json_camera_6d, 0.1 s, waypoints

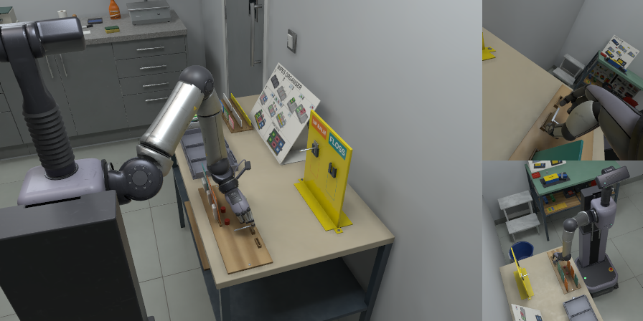R 29 185 1228, 34 71 61, 29 54 -79, 25, tips 12 13 104, 12 65 105, 5 36 63, -8 34 56. Base. Camera 1744, -1 -82 -57
{"arm": {"position": [0.029, 0.185, 1.228], "rotation": [0.893, -0.450, 0.026, 0.294, 0.538, -0.790], "gripper": 0.025, "thumb": [0.012, 0.013, 0.104], "index": [0.012, 0.065, 0.105], "middle": [0.005, 0.036, 0.063], "ring": [-0.008, 0.034, 0.056]}, "base": [0.000, 0.000, 0.000]}

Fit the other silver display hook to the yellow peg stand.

{"arm": {"position": [0.029, 0.190, 1.231], "rotation": [0.893, -0.449, 0.023, 0.291, 0.538, -0.791], "gripper": 0.026, "thumb": [0.012, 0.013, 0.104], "index": [0.012, 0.066, 0.105], "middle": [0.005, 0.037, 0.063], "ring": [-0.008, 0.034, 0.056]}, "base": [0.000, 0.000, 0.000]}
